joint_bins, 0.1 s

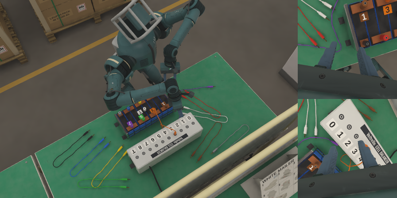R joints 132 46 -109 96 -76 87 4, 506 -239 249, 33 -4 -94, 63 -73 25, 44. L joints 135 11 -102 109 -60 59 -139, 334 -84 199, 19 -29 -94, -79 -61 3, 44. Torso joints 262. Base. Camera 786 -825 1617, -30 36 -88, 81 58 -4

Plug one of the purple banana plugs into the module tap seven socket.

128 128 128 128 128 128 128 103 128 128 128 128 128 128 128 103 128 128 128 128
